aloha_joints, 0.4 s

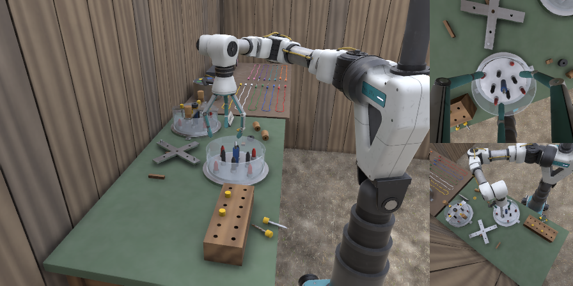R joints 97 69 -83 114 -85 99 23, 432 -283 152, 0 0 -100, -93 -37 0, 97, tips 0 -54 199, 47 28 199, -48 28 200. Torso joints 306. Base. Camera 489 738 625, -2 -89 -45, -100 3 -2
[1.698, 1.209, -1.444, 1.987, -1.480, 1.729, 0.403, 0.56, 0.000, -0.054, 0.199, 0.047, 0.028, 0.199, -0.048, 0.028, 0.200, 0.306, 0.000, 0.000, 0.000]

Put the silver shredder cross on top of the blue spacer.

[1.671, 1.171, -1.449, 1.808, -1.529, 1.711, 0.368, 0.41, 0.000, -0.043, 0.199, 0.037, 0.021, 0.199, -0.038, 0.022, 0.199, 0.306, 0.000, 0.000, 0.000]
